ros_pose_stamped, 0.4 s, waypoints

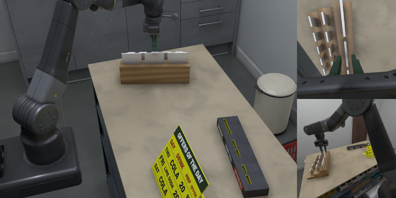R 576 316 179, 0 0 -100, -29 -96 0, 26. Base. Camera 195 -1114 1047, 18 77 -62, 96 -26 -4
pose: {position: {x: 0.5764, y: 0.3156, z: 0.1792}, orientation: {x: -0.989, y: 0.148, z: 0.003, w: 0.001}}
gripper: {position: 0.0264}
base: {forward: 0.0000, left: 0.0000, turn_left: 0.000}

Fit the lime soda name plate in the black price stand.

pose: {position: {x: 0.5739, y: 0.3164, z: 0.1271}, orientation: {x: -0.989, y: 0.148, z: 0.003, w: 0.001}}
base: {forward: -0.0001, left: 0.0000, turn_left: 0.000}
